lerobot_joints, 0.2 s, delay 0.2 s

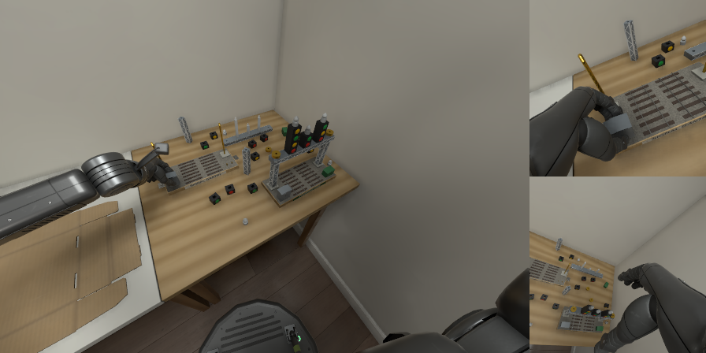R joints 163 26 -99 69 112 -102 43, 435 -146 567, -1 0 -100, 100 0 -1, 96, tips 15 -12 123, 21 106 124, 4 106 125, -13 107 122, -28 104 102. L joints 84 49 -85 108 42 -64 93, 576 170 47, 12 -32 -94, -95 -32 -1, 17, tips 15 -31 124, 24 -63 125, 6 -63 125, -10 -42 56, -22 -41 51. Torso joints 190. Base. Head -14 41. Camera 150 -19 509, 62 -18 -76, -24 -97 4
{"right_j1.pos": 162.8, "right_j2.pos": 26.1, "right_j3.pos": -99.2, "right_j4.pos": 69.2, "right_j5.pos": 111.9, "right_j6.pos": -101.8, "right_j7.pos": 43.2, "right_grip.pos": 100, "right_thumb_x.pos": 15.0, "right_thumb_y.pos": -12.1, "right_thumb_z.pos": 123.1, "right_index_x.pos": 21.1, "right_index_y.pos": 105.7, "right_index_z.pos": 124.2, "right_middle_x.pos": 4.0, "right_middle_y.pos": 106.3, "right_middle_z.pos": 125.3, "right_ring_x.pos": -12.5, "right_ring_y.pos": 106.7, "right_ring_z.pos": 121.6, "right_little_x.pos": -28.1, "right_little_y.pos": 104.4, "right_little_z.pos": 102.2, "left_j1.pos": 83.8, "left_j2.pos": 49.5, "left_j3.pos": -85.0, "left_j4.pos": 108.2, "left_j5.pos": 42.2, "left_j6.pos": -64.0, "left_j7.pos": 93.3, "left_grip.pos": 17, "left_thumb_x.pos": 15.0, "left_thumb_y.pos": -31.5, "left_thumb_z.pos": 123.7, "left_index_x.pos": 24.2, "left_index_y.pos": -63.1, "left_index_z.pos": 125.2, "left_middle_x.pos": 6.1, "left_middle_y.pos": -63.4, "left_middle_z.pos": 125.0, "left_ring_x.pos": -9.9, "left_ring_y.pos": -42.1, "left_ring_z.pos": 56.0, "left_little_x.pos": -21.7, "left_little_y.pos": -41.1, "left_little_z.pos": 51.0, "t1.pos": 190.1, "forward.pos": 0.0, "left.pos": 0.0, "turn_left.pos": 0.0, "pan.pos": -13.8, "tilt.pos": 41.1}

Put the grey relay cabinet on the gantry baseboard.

{"right_j1.pos": 162.8, "right_j2.pos": 26.1, "right_j3.pos": -99.2, "right_j4.pos": 69.2, "right_j5.pos": 111.9, "right_j6.pos": -101.8, "right_j7.pos": 43.1, "right_grip.pos": 100, "right_thumb_x.pos": 14.9, "right_thumb_y.pos": -12.0, "right_thumb_z.pos": 123.1, "right_index_x.pos": 21.1, "right_index_y.pos": 105.6, "right_index_z.pos": 124.3, "right_middle_x.pos": 3.9, "right_middle_y.pos": 106.3, "right_middle_z.pos": 125.3, "right_ring_x.pos": -12.6, "right_ring_y.pos": 106.7, "right_ring_z.pos": 121.6, "right_little_x.pos": -28.2, "right_little_y.pos": 104.3, "right_little_z.pos": 102.2, "left_j1.pos": 82.9, "left_j2.pos": 49.3, "left_j3.pos": -85.1, "left_j4.pos": 107.8, "left_j5.pos": 41.3, "left_j6.pos": -63.5, "left_j7.pos": 93.8, "left_grip.pos": 2, "left_thumb_x.pos": 17.2, "left_thumb_y.pos": -49.7, "left_thumb_z.pos": 117.3, "left_index_x.pos": 22.6, "left_index_y.pos": -53.3, "left_index_z.pos": 122.2, "left_middle_x.pos": 6.1, "left_middle_y.pos": -54.4, "left_middle_z.pos": 120.9, "left_ring_x.pos": -10.4, "left_ring_y.pos": -41.6, "left_ring_z.pos": 56.6, "left_little_x.pos": -21.0, "left_little_y.pos": -40.3, "left_little_z.pos": 51.7, "t1.pos": 190.1, "forward.pos": 0.0, "left.pos": 0.0, "turn_left.pos": 0.0, "pan.pos": -13.8, "tilt.pos": 41.1}
